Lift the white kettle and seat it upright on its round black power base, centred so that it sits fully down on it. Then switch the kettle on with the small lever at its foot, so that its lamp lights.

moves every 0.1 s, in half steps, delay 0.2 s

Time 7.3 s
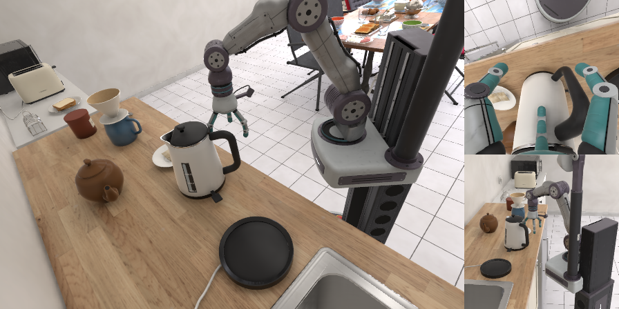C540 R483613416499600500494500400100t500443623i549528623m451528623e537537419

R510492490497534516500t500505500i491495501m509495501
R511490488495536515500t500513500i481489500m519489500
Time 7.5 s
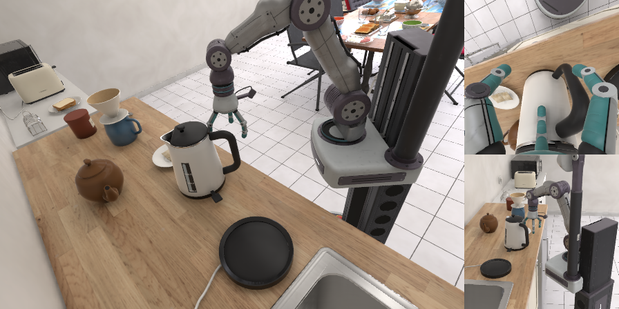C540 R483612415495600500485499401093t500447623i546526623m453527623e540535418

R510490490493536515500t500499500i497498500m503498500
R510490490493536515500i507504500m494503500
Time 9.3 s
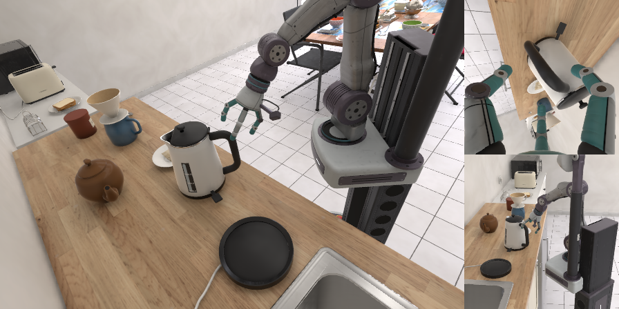C540 R490604404449585490418448477092t500448623i545526624m455526623e569529420

R503498497491510504500
hold
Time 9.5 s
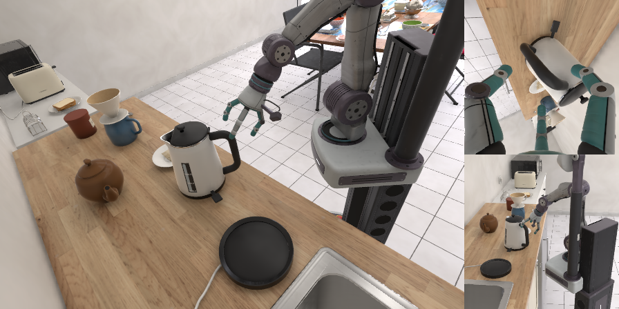C540 R491603403446584489418445485092t500448623i545526624m455526623e571529420

R500498500498502500500
hold
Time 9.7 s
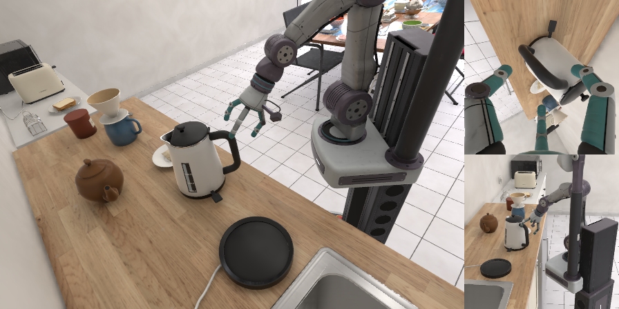C540 R491603402445583488418444488092t500448623i545526624m455526623e571529420

R500500502
R498502502500500502500
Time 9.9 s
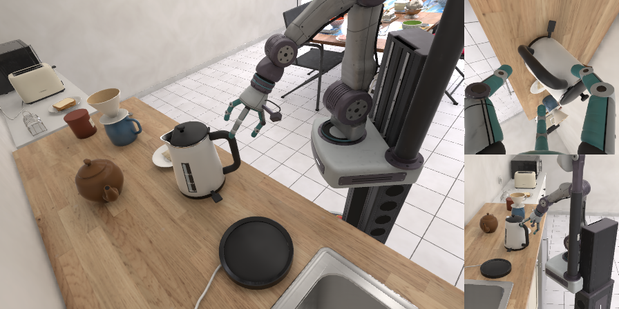C540 R491603402446583488418445488092t500448623i545526624m455526623e571529420

R492510500499500506500
R482518498498500510500
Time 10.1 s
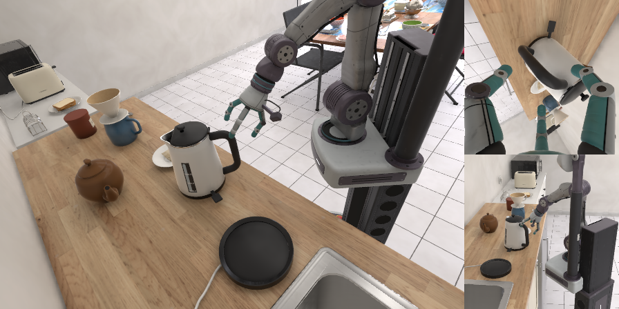C540 R491603402445583488418444488092t500448623i545526624m455526623e571529420

R474526497497500516500
R470530496496500518500
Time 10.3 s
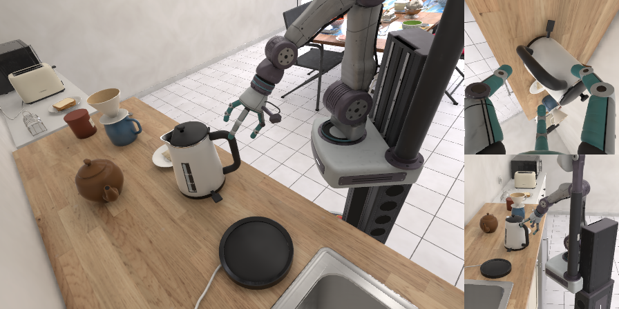C540 R489605402443581487420441489092t500448623i545526624m455526623e570529420

R474528497496500518500
R480522498497500516500
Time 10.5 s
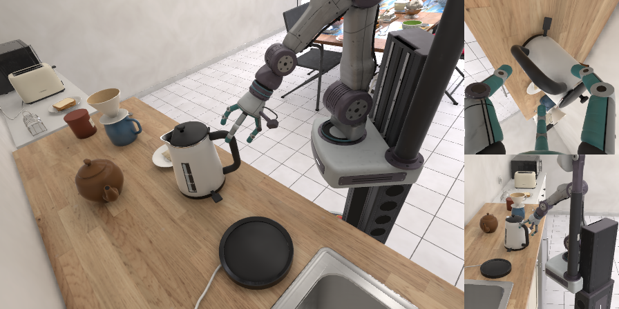C540 R486608401438577486423437490092t500448623i545526624m455526623e566529419

R486516499497500512500
R490512500498500508500
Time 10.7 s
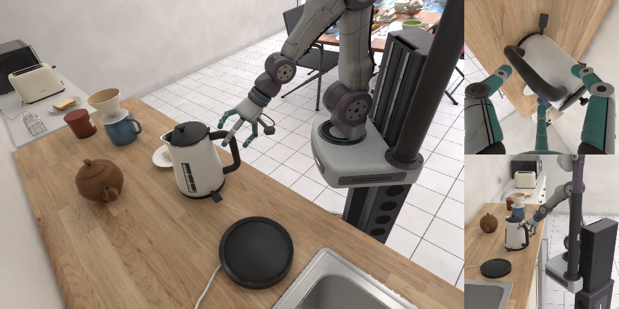C540 R484610400434573485427432490092t500448623i545526624m455526623e563529418

hold
R498502502500500502500
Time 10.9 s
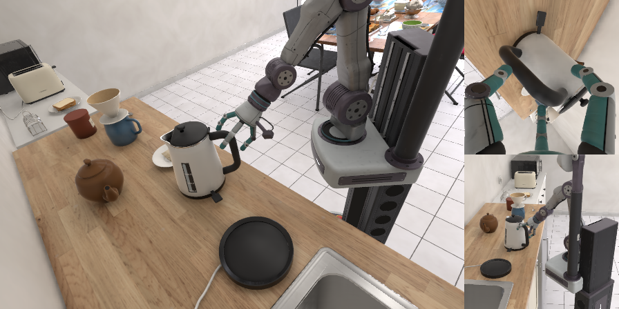C540 R482612400432571485429430491092t500448623i545526624m455526623e560530418

hold
Rt500507500i497498500m505497500
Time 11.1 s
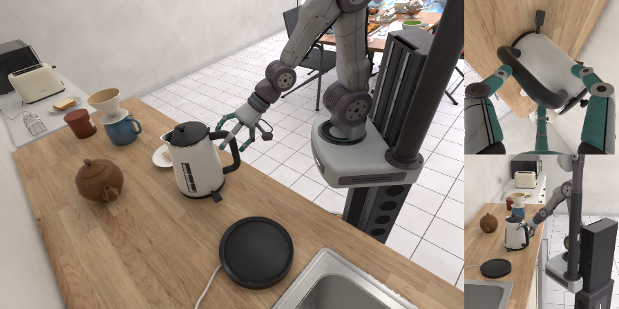C540 R482612400431571485430430491092t500448623i545526624m455526623e560530418

hold
Rt500505500
Rt500497500i497498500m505497500
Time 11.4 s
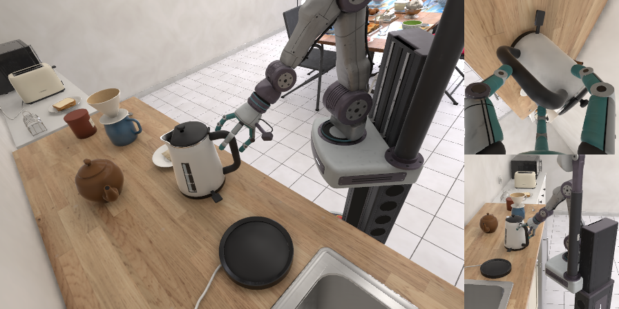C540 R482612400431571485430430491087t500451623i544526624m457525623e560530418

Ri497498500m505497500
Ri497498500
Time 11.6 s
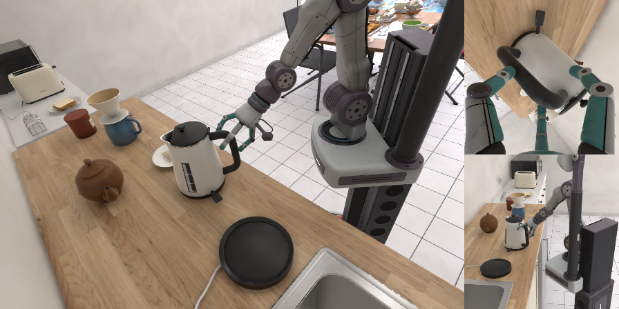C540 R482612400431571485430430491083t500452623i543525624m459523623e560530418

Ri496498500m504497500
Ri496498500m504497500
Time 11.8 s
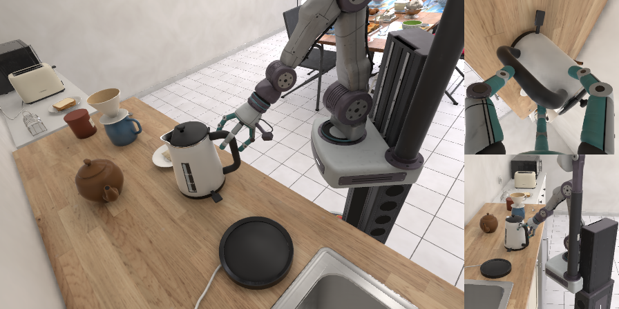C540 R482612400431571485430430491080t500449623i540523624m463521623e560530418

Ri496498500m504497500
Ri496498500m504498500
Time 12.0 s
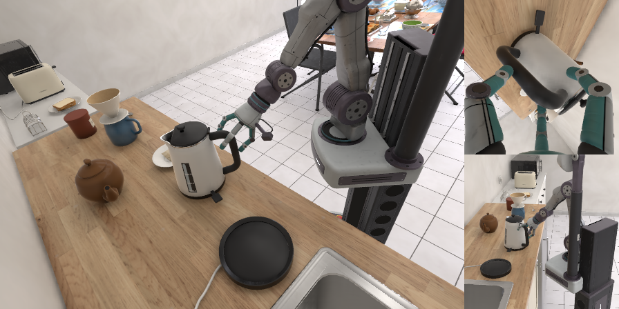C540 R482612400431571485430429491077t500449623i538522624m465520623e560530418

Ri496498500m504498500
Ri496498500m504498500
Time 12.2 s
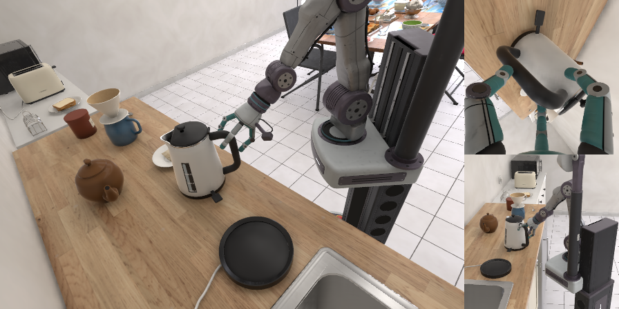C540 R482612400431571485430430491073t500449623i536521624m468519623e560530418

Ri496498500m504498500
Ri496497500m504498500
Ri495497500m504498500
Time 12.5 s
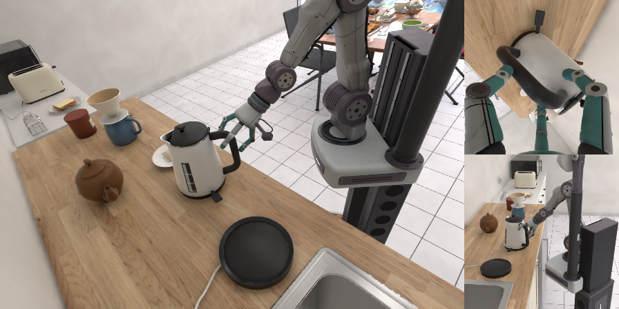C540 R482612400431571485430430491070t500449623i534519624m470517623e560530418

Ri495497500m504498500
Ri495497500m504498500
